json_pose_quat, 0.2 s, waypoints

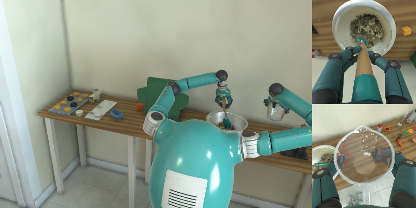R 485 -365 322, 68 -19 -71, -27 -96 0, 94, tips 0 -56 146, 12 57 147, -12 54 147. L 550 -69 241, 28 -17 -94, 13 98 -13, 11, tips 0 15 145, 12 -13 146, -12 -13 145. Base. Camera -1079 -153 1027, 85 28 -45, 33 -94 3
{"right": {"position": [0.485, -0.365, 0.322], "rotation": [0.054, 0.916, -0.124, 0.378], "gripper": 0.094, "thumb": [0.000, -0.056, 0.146], "index": [0.012, 0.057, 0.147], "middle": [-0.012, 0.054, 0.147]}, "left": {"position": [0.550, -0.069, 0.241], "rotation": [0.149, 0.053, 0.985, -0.076], "gripper": 0.011, "thumb": [0.000, 0.015, 0.145], "index": [0.012, -0.013, 0.146], "middle": [-0.012, -0.013, 0.145]}, "base": [0.000, 0.000, 0.000]}

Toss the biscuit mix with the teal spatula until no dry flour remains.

{"right": {"position": [0.484, -0.365, 0.322], "gripper": 0.079, "thumb": [0.000, -0.020, 0.142], "index": [0.012, 0.028, 0.146], "middle": [-0.012, 0.025, 0.145]}, "left": {"position": [0.551, -0.069, 0.257], "rotation": [0.151, 0.057, 0.984, -0.079], "gripper": 0.000, "thumb": [0.000, -0.015, 0.128], "index": [0.012, 0.013, 0.132], "middle": [-0.012, 0.013, 0.132]}}
